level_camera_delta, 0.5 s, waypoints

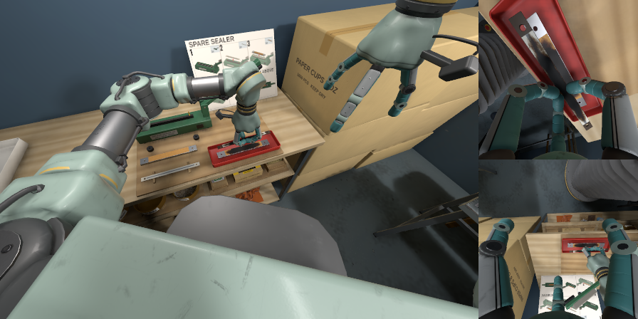R 239 214 283, 0 100 0, -98 0 21, 142, tips 0 -82 147, 71 41 147, -71 41 147. L 21 467 400, 0 100 0, -33 0 94, 8, tips 0 22 133, 6 -4 132, -7 -4 132. Base. Camera 543, 0 83 56, 100 0 0

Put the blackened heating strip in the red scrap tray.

R500500500 L500522501499500504492t500496497i496503497m504502497 B500500500
